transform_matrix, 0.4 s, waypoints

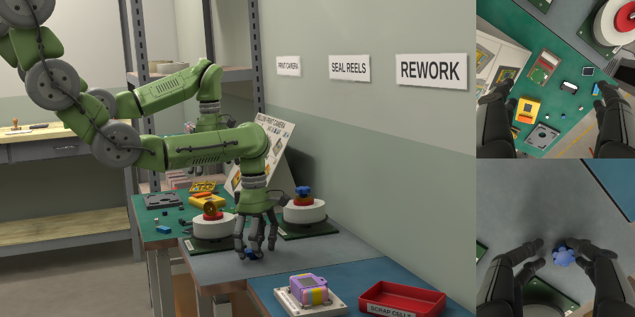R 524 -271 22, 0 0 -100, -90 -45 0, 34, tips 18 -26 146, 18 25 146, -18 42 148, -18 -25 146. L 602 59 167, 0 -1 -100, -96 -27 0, 126, tips 18 74 147, 18 -74 147, -18 -74 147, -18 74 147. Base. Camera -178 -1411 485, 50 85 -18, 85 -51 -8
right matrix: 0.445 -0.895 0.000 0.524 -0.895 -0.445 -0.004 -0.271 0.003 0.001 -1.000 0.022; gripper: 0.034; thumb: 0.018 -0.026 0.146; index: 0.018 0.025 0.146; middle: -0.018 0.042 0.148; ring: -0.018 -0.025 0.146
left matrix: 0.268 -0.963 -0.001 0.602 -0.963 -0.268 -0.008 0.059 0.007 0.003 -1.000 0.167; gripper: 0.126; thumb: 0.018 0.074 0.147; index: 0.018 -0.074 0.147; middle: -0.018 -0.074 0.147; ring: -0.018 0.074 0.147
base: 0.000 0.000 0.000

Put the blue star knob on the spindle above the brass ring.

right matrix: 0.445 -0.895 0.000 0.525 -0.895 -0.445 -0.004 -0.271 0.003 0.001 -1.000 0.041; gripper: 0.035; middle: -0.018 0.044 0.148; ring: -0.018 -0.026 0.146
left matrix: 0.268 -0.963 -0.001 0.602 -0.963 -0.268 -0.008 0.058 0.007 0.003 -1.000 0.166
